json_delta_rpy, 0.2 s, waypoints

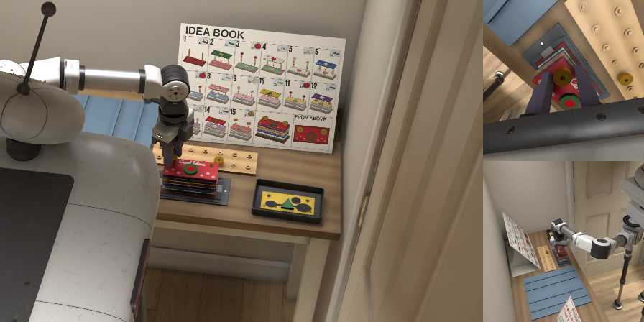R 659 -173 89, 0 0 -100, 90 -43 0, 32. Base. Camera -738 -356 1434, 72 1 -69, 8 -99 7

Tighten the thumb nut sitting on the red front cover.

{"arm": {"rotation": {"roll": 0.0, "pitch": 0.0, "yaw": 22.5}}, "base": {"forward": 0.0, "left": 0.1, "turn_left": 0.0}}
